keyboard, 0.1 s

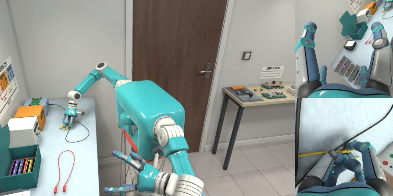R -505 906 1272, -15 86 -48, -85 -36 -39, 0, tips 0 18 95, 14 0 120, 0 14 121, 19 0 72. L -60 519 504, -88 15 45, 43 -13 89, 126, tips 0 73 123, 73 0 123, 0 -73 123, -73 0 123. Base. Camera 914, 2 46 89, 100 -4 0

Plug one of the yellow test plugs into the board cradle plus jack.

R> index -2 0 -2 middle 0 -2 -3
